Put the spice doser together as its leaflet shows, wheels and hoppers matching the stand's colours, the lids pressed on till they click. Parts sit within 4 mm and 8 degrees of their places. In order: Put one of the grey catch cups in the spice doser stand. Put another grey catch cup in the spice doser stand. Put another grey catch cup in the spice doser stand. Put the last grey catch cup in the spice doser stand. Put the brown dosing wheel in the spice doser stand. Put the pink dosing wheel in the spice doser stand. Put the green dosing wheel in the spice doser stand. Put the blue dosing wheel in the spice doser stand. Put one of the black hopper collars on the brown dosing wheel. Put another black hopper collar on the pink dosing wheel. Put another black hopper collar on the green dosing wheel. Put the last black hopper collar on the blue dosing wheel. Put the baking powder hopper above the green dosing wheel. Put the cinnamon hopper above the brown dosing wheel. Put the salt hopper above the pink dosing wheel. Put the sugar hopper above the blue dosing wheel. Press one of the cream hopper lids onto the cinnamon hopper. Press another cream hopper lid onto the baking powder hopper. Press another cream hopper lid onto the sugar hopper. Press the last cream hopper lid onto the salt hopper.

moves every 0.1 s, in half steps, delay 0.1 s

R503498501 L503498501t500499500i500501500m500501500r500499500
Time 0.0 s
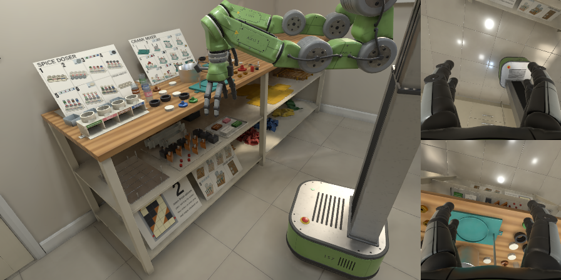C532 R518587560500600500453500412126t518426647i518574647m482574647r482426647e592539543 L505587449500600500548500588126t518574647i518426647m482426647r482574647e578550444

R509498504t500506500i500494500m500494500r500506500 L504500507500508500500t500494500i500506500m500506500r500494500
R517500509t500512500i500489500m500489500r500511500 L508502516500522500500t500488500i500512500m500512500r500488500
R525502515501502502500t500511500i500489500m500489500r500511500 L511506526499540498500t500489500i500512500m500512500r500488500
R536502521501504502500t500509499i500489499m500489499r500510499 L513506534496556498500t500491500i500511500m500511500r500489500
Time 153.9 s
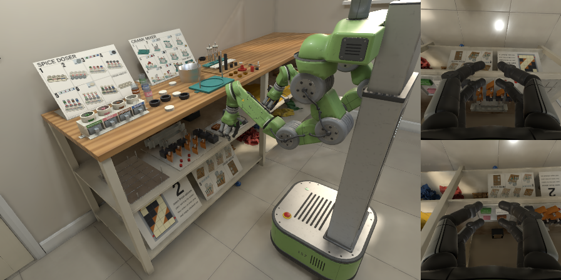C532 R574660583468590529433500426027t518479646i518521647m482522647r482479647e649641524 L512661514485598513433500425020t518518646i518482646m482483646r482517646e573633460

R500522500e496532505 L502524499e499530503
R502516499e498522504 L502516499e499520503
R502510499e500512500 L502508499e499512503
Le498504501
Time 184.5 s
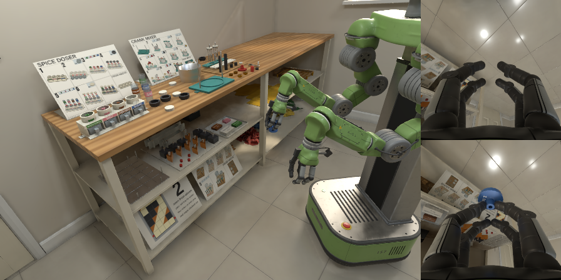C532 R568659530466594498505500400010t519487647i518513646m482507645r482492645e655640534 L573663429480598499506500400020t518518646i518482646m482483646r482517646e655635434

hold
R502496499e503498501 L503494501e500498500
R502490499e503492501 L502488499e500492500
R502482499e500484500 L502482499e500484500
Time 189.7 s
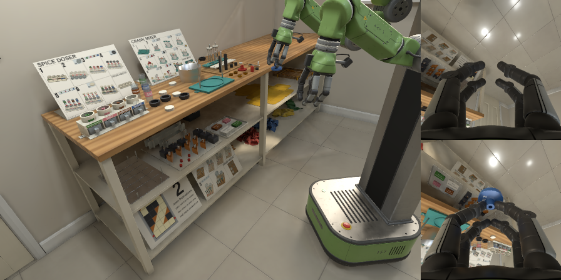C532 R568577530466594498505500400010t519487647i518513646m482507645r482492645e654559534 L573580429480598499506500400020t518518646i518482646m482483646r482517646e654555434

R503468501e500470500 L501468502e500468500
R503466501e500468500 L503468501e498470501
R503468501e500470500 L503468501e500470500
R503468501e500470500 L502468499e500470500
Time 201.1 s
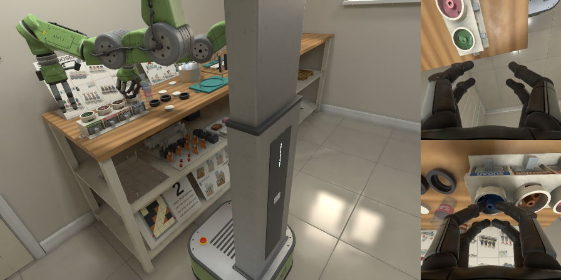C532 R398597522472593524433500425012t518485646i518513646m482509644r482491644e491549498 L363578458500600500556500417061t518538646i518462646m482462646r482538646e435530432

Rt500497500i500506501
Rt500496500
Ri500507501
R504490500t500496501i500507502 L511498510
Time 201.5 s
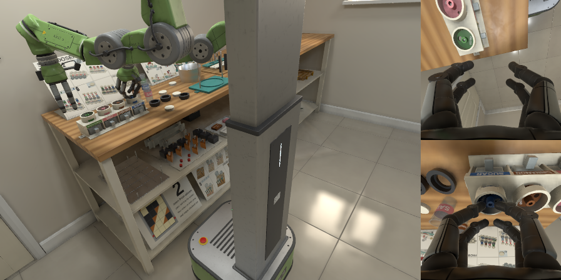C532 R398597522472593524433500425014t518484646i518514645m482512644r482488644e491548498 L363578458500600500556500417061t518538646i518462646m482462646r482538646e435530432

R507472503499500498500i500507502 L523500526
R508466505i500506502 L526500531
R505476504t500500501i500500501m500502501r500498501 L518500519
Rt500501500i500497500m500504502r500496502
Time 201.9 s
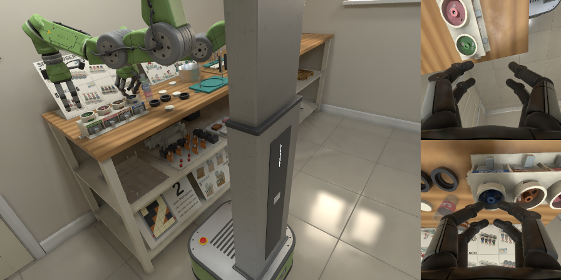C532 R398592523473593524433500425024t518480646i518521647m482512644r482488644e491547499 L366579462500600500556500417061t518538646i518462646m482462646r482538646e437530433

Rt500502500m500505502r500495502
L502498499
hold
Rr500498501
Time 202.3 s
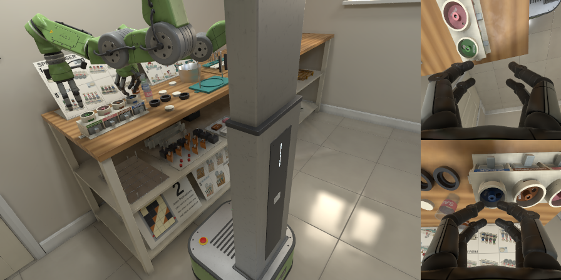C532 R398592523473593524433500425020t518482647i518518647m482516646r482484646e491547499 L367579462500600500556500417061t518538646i518462646m482462646r482538646e437530433

Rm500501501 L504496502
hold
hold
hold
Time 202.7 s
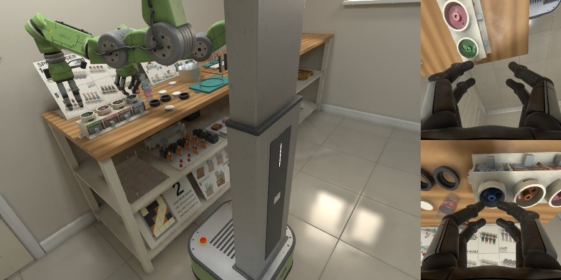C532 R398592523473593524433500425020t518482647i518518647m482518647r482482647e491547499 L367579463500600500556500417061t518538646i518462646m482462646r482538646e437530433

R527476521t500498500i500502500m500502500r500498500 L529500536
R553454543498500497500t500492500i500508500m500508500r500492500 L559504575
R577446563495500496500t500487500i500513500m500513500r500487500 L579506602
R590454572493500492500t500483500i500517500m500517500r500483500 L587504611
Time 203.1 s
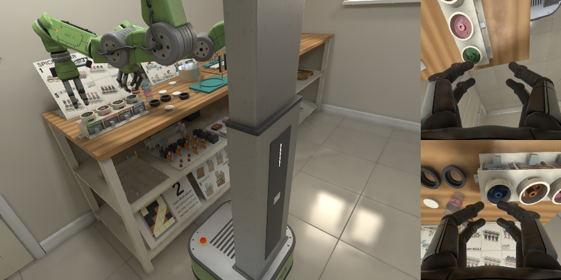C532 R402588527474594524434500425024t518480647i518520647m482520647r482480647e494547500 L372579469500600500556500417061t518538646i518462646m482462646r482538646e440530435

R597466580492500491500t500486500i500515500m500515500r500485500 L589504614
R595472581492500491500 L587508614
R595478581491500489500 L584508613e514504543
R594480579492500486500e516492519 L584508613502502499500e513500548
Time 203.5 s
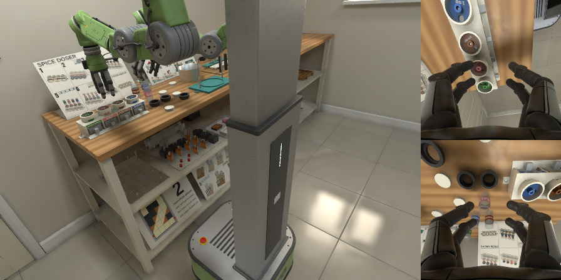C532 R421580542478596518434499425059t518462647i518537647m482537647r482463647e503547505 L389581492499600499556500417061t518538646i518462646m482462646r482538646e446529441

R595484581492500486500e508496516 L586508612e511494554
R596486582490500487500e508496521 L587508614e512490558
R598486581490500487500e507492524 L587506614e511490566
R599486580490500487500 L587506614
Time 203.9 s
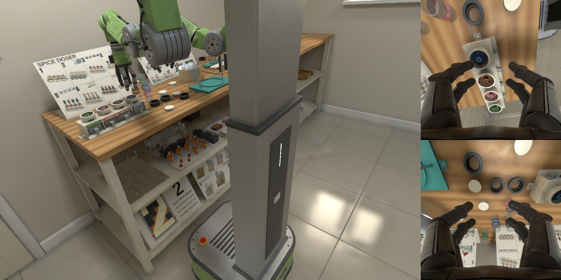C532 R440577558485598512434499425062t518461647i518539647m482539647r482461647e508546511 L406583516500600499555499417061t518538646i518462646m482462646r482538646e448528452

R598486581490500487500 L587506614
R598486581490500487500 L586510612
R597486580493500488500 L578528603
R595486576494500490500 L567552588
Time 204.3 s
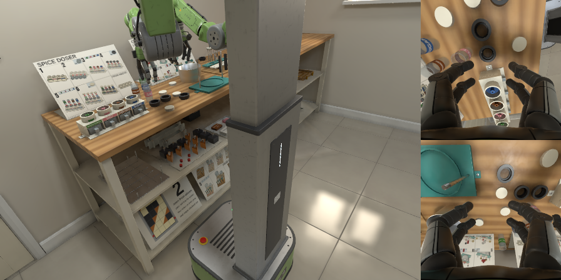C532 R459574575493600505434499425062t518461647i518539647m482539647r482461647e512541519 L423585539500600498555499417061t518538646i518462646m482462646r482538646e451524468

R585486568495500491500 L544574558
R571488556496500493500 L521586527
R552490541499500494500 L504578507
R538492529 L499556498
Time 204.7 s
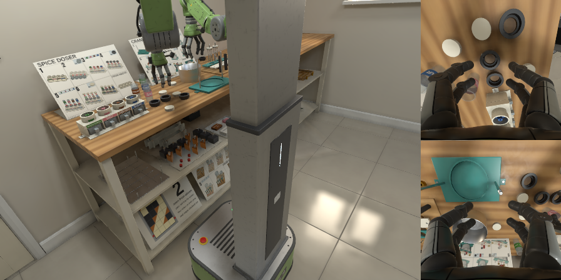C532 R477572590498600500434499424062t518461647i518539647m482539647r482461647e515535526 L433598553500600498555498417061t518538646i518462646m482462646r482539646e453525479

R522494513 L495528496
R508496502 L498510497
hold
R501498497
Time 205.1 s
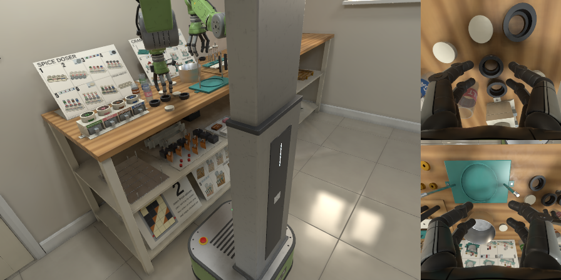C532 R482571594499600500434500424062t518461647i518539647m482539647r482461647e516533528 L433606553500600499555500417061t518538646i518462646m482462646r482539646e453528480

L500498496
hold
R500498496
R499498494
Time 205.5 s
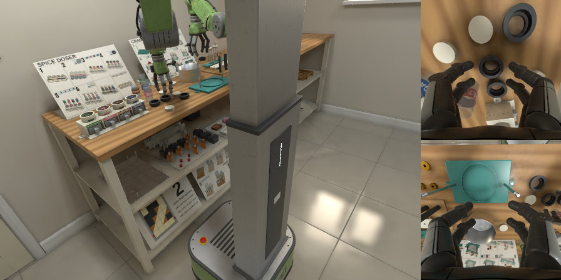C532 R482571594500600500434500424062t518461647i518539647m482539647r482461647e516533529 L433606553500600500555500417061t518538646i518462646m482462646r482539646e453528480

hold
hold
hold
L497512495502502499500
L496526493
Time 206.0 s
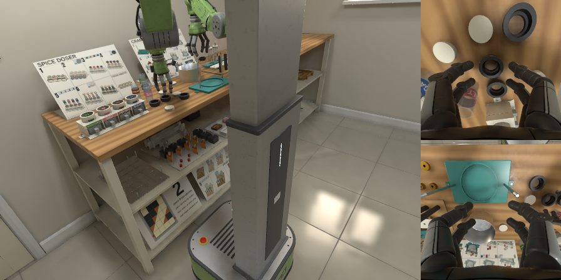C532 R482571594500600500434500424062t518461647i518539647m482539647r482461647e516533528 L433606553500600500555500417061t518538646i518462646m482462646r482539646e453528480

L496536493
L498532497
L500526496
L500520496
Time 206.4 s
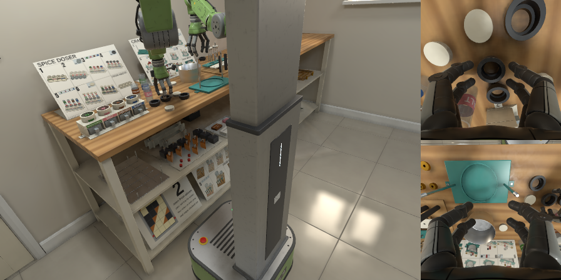C532 R482571594500600500434500424062t518461647i518539647m482539647r482461647e516533528 L432613553500600500554500416061t518538646i518462646m482462646r482539646e453530480

L501510497
hold
hold
hold
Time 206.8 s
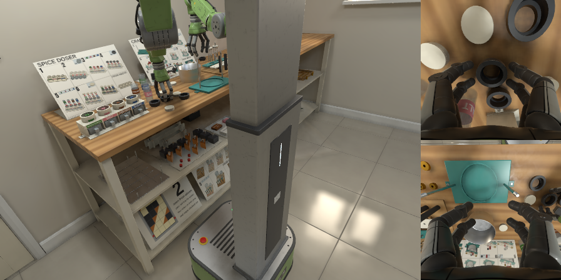C532 R482571594500600500434500424062t518461647i518539647m482539647r482461647e516533528 L433615553500600500554500416061t518538646i518462646m482462646r482539646e452531481

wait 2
L499498494
hold
L499500494
L500498496
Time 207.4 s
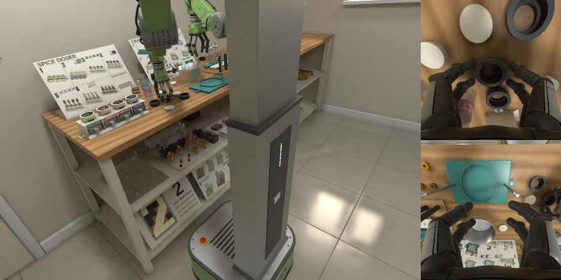C532 R482571594500600500434500424062t518461647i518539647m482539647r482461647e516533528 L432616552500600500554500416061t518538646i518462646m482462646r482539646e452531480

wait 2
Lt500495500i500505500m500505500r500495500
Lt500489500i500511500m500511500r500489500
Lt500496500i500505500m500506500r500494500
Lt500487497i500520495m500520495r500480495
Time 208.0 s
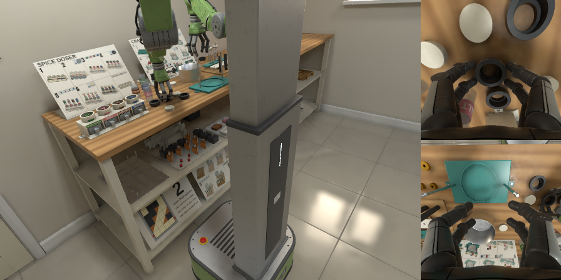C532 R482571594500600500434500424062t518461647i518539647m482539647r482461647e516533528 L432616552500600500554500416048t518532646i518468646m482468646r482532647e452531480

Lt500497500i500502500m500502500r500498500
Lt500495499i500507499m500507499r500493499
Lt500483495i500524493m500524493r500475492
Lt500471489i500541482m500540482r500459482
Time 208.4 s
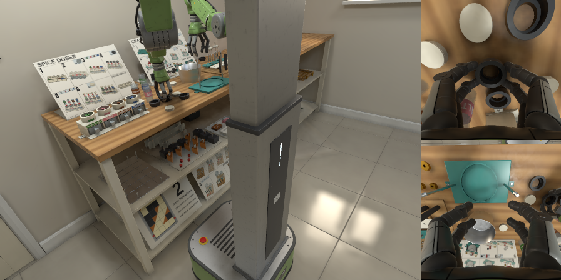C532 R482571594500600500434500424062t518461647i518539647m482539647r482461647e516533528 L432616552500600500554500416041t519529646i518472646m482473646r482528646e452531480

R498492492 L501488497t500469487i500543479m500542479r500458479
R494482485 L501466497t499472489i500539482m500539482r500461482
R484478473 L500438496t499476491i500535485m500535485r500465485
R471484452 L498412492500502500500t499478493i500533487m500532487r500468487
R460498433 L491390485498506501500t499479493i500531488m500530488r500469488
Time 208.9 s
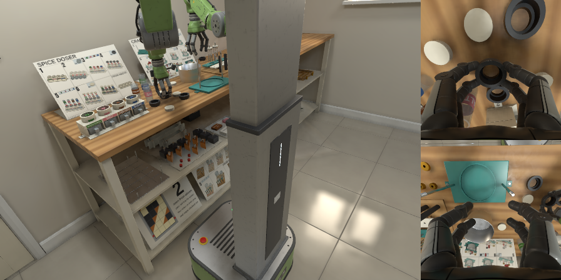C532 R480569591500600501434500425062t518461647i518539647m482539647r482461647e516532527 L432609552500600500554500416039t519527645i518472646m482474646r482527646e453530479

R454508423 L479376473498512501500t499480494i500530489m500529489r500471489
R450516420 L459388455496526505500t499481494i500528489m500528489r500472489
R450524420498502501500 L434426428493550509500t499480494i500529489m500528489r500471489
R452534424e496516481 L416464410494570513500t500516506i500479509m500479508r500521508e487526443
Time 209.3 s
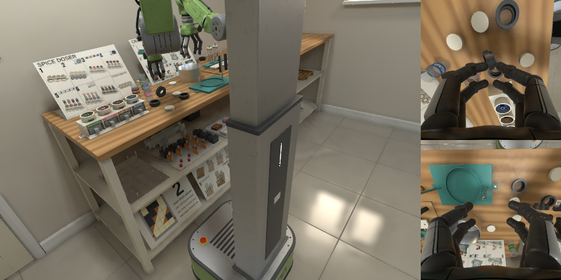C532 R471570577500600501434501424062t518461647i518539647m482539647r482461647e515535519 L428587547498600501546501411001t518511641i518494638m482494639r482506639e452523473

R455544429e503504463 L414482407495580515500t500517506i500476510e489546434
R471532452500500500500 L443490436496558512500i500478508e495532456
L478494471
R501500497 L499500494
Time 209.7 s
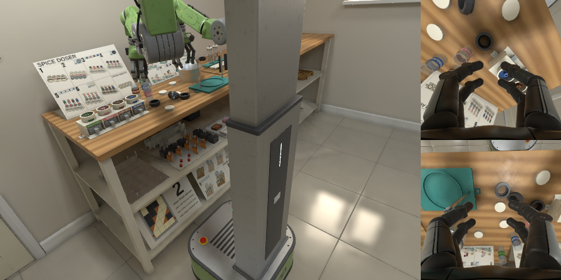C532 R463578564500600500434500425062t518461647i518539647m482539647r482461647e516537512 L412581532490599501501501400033t518526646i518477646m482476646r482524646e451529461

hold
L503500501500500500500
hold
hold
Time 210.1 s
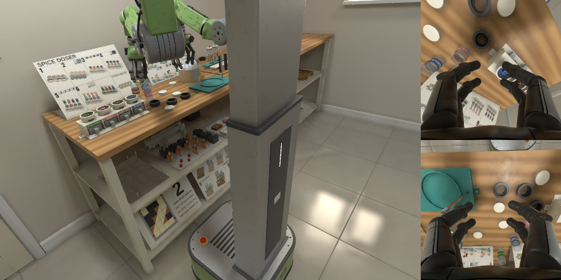C532 R463578564500600500434500425062t518461647i518539647m482539647r482461647e516537512 L412581531489599500499500400037t518527646i518474647m482473647r482527647e451529461

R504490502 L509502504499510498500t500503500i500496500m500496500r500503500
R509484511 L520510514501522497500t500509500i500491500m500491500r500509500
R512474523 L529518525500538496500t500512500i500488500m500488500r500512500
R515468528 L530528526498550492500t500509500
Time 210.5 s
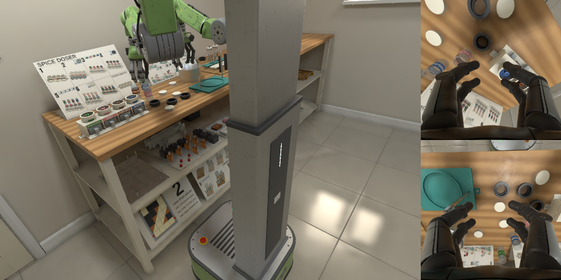C532 R463576565500600500434500425062t518461647i518539647m482539647r482461647e516536512 L414582533490599501492501400044t518530646i518470647m482470647r482530647e451530462

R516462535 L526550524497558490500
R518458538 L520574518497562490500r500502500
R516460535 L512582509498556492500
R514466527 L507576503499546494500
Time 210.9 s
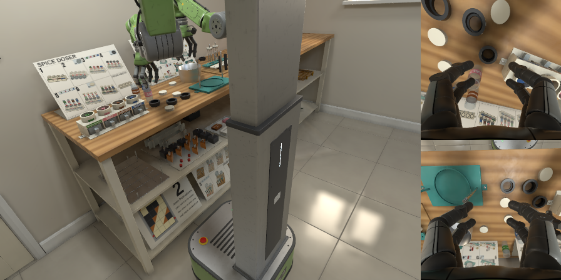C532 R466570572500600500434500425062t518461647i518539647m482539647r482461647e515531516 L419592538497600501455500411061t518539646i518462647m482461647r482539647e451533465

R511474519 L503562498498532497500
R508480514 L502544496499520498500
R504488507502502499500 L501522497
R503494501
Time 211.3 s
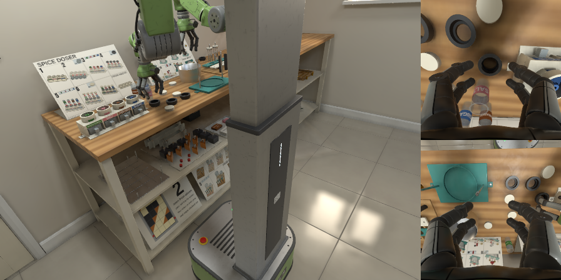C532 R468564577500600500434500425062t518461647i518539647m482539647r482461647e514526520 L420605539500600499434500425061t518539646i518461647m482461647r482539647e450537468

L501500497
hold
hold
hold
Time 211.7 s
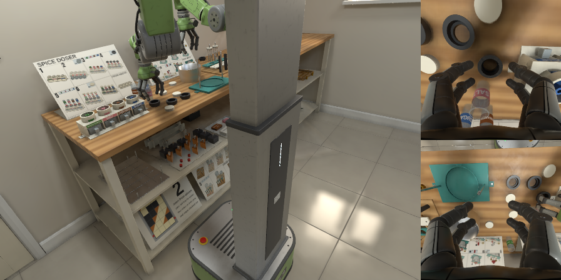C532 R469564578500600501433501426062t518461647i518539647m482539647r482461647e514526520 L420607539500600500433500425061t518539646i518461647m482461647r482539647e450537467

L500510500
L499524503501500502500
L501532502
L502534499
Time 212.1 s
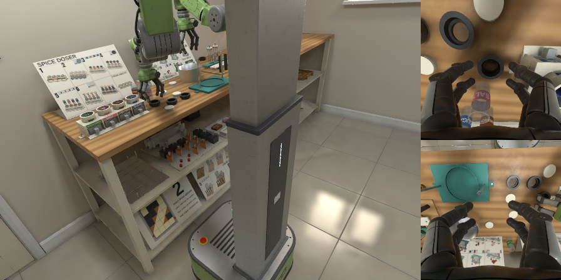C532 R469564578500600501433501426062t518461647i518539647m482539647r482461647e514526520 L420610539500600500434500425061t518539646i518461647m482461647r482539647e450538468

L501526497
L501518497
L501508497
L501502497
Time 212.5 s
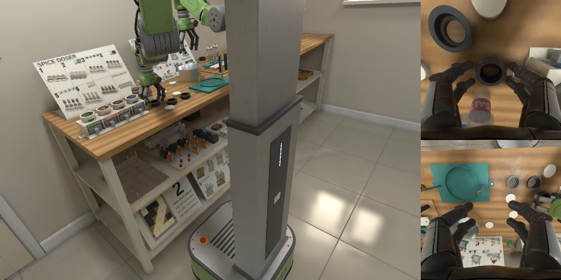C532 R469564578500600501433501426062t518461647i518539647m482539647r482461647e514526520 L420615539500600500434500425061t518539646i518461647m482461647r482539647e449539469

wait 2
Lt500494500i500506500m500506500r500494500
Lt500489500i500511500m500511500r500489500
Lt500496499i500507499m500507499r500493499
Lt500485496i500522494m500522494r500478494
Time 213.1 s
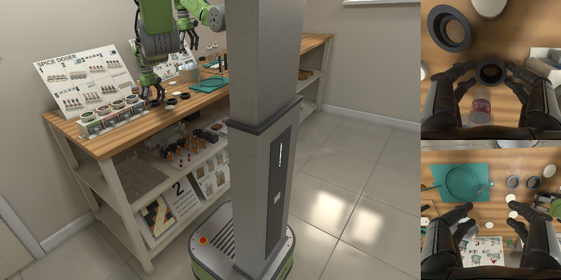C532 R469564578500600501433501426062t518461647i518539647m482539647r482461647e514526520 L420615539500600500434500425052t518534647i518466647m482466647r482534647e449540469

Lt500500501i500500499m500503500r500497500
Lt500492499i500512498m500509498r500490498
Lt500479494i500529490m500524492r500474491
Lt500467487i500545480m500541481r500459480
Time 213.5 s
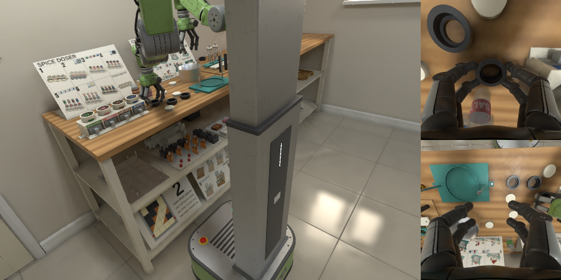C532 R469564578500600501433501426062t518461647i518539647m482539647r482461647e514526520 L420615539500600500434500425046t519531647i518469646m482473646r482528646e449540469

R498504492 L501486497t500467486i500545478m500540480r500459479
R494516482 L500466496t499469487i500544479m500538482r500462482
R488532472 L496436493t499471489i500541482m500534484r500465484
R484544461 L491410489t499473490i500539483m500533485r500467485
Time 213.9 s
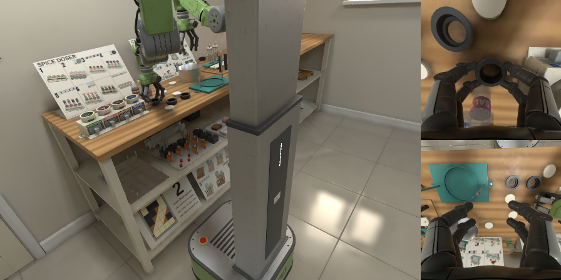C532 R468565577500600501433501426062t518461647i518539647m482539647r482461647e514527519 L420612539499600500433500425043t519529646i518470646m482476645r482525645e450539468

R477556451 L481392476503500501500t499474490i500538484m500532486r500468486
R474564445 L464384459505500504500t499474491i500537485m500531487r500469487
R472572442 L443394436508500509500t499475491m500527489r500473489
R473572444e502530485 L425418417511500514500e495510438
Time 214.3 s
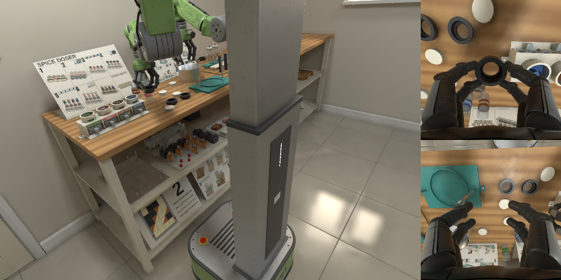C532 R464576568501600501433501426062t518461647i518539647m482539647r482461647e515536514 L416592535498600503433501425044t519530646i518470646m482477645r482523645e450535463

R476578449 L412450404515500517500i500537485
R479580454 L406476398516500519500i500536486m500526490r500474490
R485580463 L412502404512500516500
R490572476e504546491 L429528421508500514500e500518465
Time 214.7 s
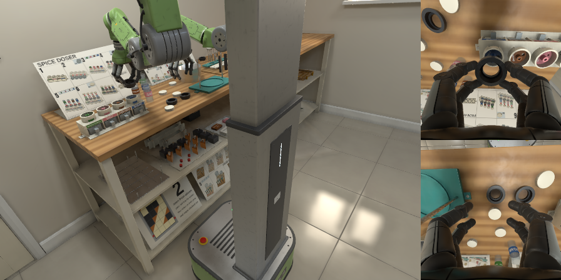C532 R459592558501600501433501426062t518461647i518539647m482539647r482461647e516544509 L400580518487598513433501426044t519530646i518470646m482477645r482523645e450539448

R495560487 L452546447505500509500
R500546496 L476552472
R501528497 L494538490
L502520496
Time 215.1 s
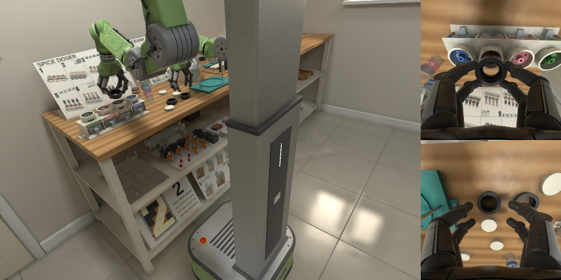C532 R457605555501600501433501426062t518461647i518539647m482539647r482461647e517551507 L388588506481597518433501426044t519530646i518470646m482477645r482523645e451544439

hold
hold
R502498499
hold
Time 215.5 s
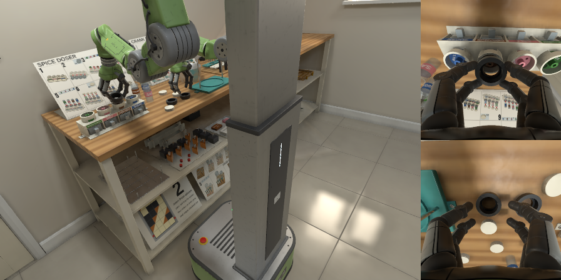C532 R457607554500600501433501426062t518461647i518539647m482539647r482461647e517552507 L388591506481597518433500426044t519530646i518470646m482477645r482523645e452545439

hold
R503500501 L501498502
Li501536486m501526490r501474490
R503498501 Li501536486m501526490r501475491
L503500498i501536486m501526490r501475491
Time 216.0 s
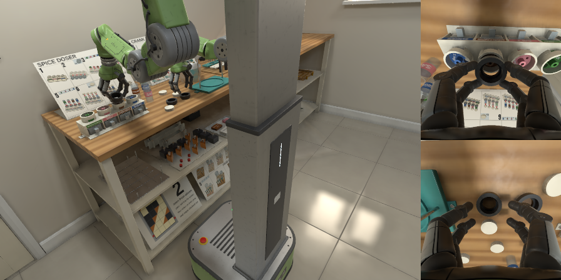C532 R457607555500600501433501426062t518461647i518539647m482539647r482461647e518552507 L388591506481597518433500426044t519530646i518470646m482477645r482523645e451545439

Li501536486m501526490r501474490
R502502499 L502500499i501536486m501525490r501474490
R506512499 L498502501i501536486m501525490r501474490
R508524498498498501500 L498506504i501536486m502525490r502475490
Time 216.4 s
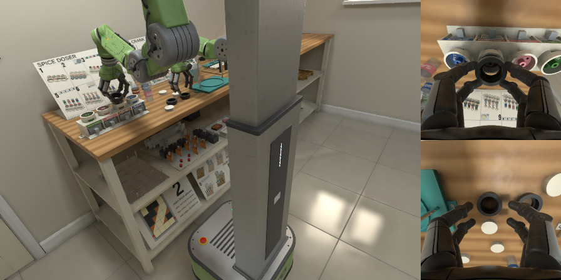C532 R457607555500600501433501426062t518461647i518539647m482539647r482461647e517552507 L388591506481597518433500426044t520530646i518470646m482477645r482523645e452545439

R508532498 L499510503498500501500i502536486m502525490r502475490
R504534500 L502512499i502536486m502525490r502475490
R503528498 L506508494i502536486m502525490r502475490
R503520498 L508504490499500498500i502536486m502525490r502475490
